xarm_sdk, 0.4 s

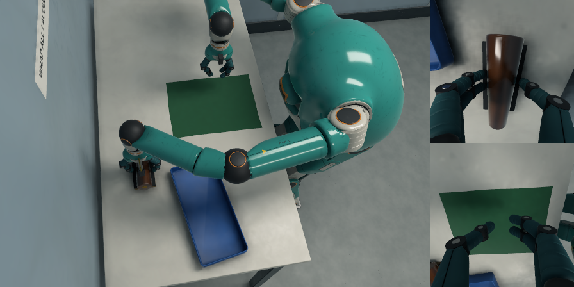R 375 -137 110, 1 -1 -100, -100 0 -1, 24, tips 0 -22 146, 12 20 147, -12 20 147. L 666 153 31, 0 0 -100, 100 4 0, 57, tips 0 38 146, 12 -36 147, -12 -36 147. Base. Camera 571 683 1197, -12 -44 -89, -99 16 5
right.set_servo_cartesian([375.1, -137.4, 109.5, -179.6, -0.6, -90.1])
right.set_gripper_position(165)
right.move_thumb(0.0, -21.7, 145.6)
right.move_index(11.5, 19.9, 146.7)
right.move_middle(-11.5, 19.9, 146.7)
left.set_servo_cartesian([666.3, 152.9, 30.6, 179.9, 0.1, 92.3])
left.set_gripper_position(385)
left.move_thumb(0.0, 37.8, 145.7)
left.move_index(11.5, -36.4, 147.0)
left.move_middle(-11.5, -36.4, 146.9)
base.move(0.0, 0.0, 0.0)

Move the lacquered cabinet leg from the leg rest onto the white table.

right.set_servo_cartesian([375.2, -137.4, 109.4, -179.7, -0.6, -90.1])
right.set_gripper_position(166)
right.move_thumb(0.0, -22.3, 145.3)
right.move_index(11.5, 19.6, 146.3)
right.move_middle(-11.5, 19.6, 146.3)
left.set_servo_cartesian([665.8, 152.6, 30.3, 179.9, 0.1, 92.3])
left.set_gripper_position(233)
left.move_thumb(0.0, 13.2, 139.4)
left.move_index(11.5, -17.2, 142.6)
left.move_middle(-11.5, -16.7, 142.7)
base.move(-0.1, 0.1, 0.0)
